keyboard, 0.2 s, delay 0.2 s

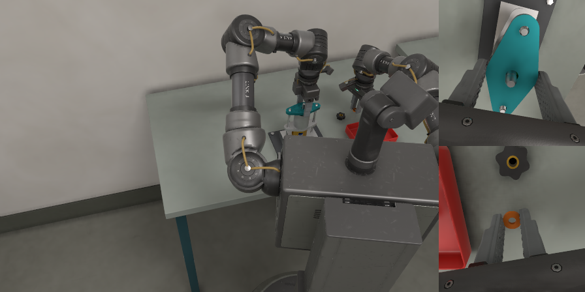R 507 1130 1200, 0 100 0, -47 0 88, 20. L 262 990 1065, 0 100 0, 23 0 -97, 58. Base. Camera 1172, -3 74 67, 100 4 0

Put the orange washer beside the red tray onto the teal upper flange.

R> x7 L> f4 x9
